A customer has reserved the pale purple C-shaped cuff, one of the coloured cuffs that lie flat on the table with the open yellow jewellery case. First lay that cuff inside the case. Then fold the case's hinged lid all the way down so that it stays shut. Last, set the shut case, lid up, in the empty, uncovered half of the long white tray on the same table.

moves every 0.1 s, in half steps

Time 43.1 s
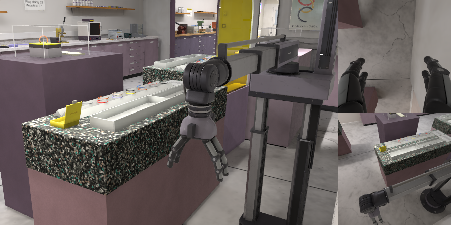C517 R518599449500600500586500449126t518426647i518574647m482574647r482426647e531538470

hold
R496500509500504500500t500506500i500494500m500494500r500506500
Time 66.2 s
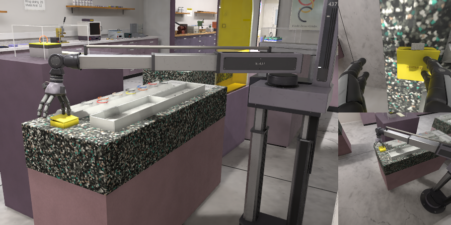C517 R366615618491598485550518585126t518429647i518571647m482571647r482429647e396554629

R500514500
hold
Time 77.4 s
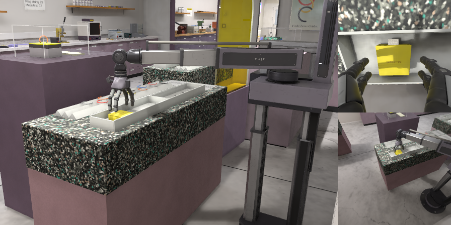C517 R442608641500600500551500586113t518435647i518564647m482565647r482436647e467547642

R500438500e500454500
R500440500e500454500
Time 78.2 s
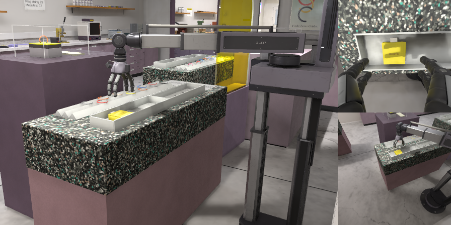C517 R442591641500600500551500586113t518435647i518564647m482565647r482436647e467529642

hold
hold
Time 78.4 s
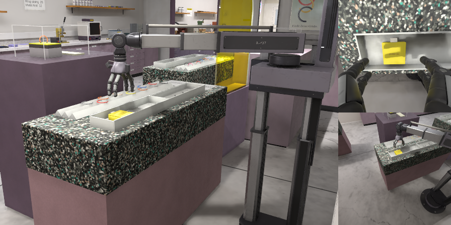C517 R442591641500600500551500586113t518435647i518564647m482565647r482436647e467529642

hold
hold
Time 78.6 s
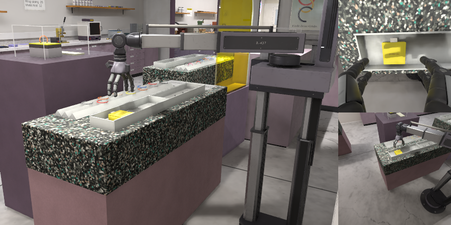C517 R442591641500600500551500586113t518435647i518564647m482565647r482436647e467529642

hold
hold
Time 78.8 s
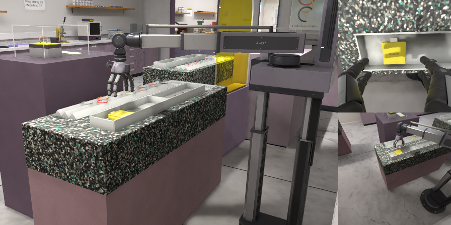C517 R442591641500600500551500586113t518435647i518564647m482565647r482436647e467529642

hold
hold
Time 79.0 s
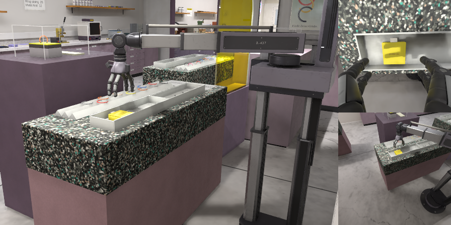C517 R442591641500600500551500586113t518435647i518564647m482565647r482436647e467529642

done
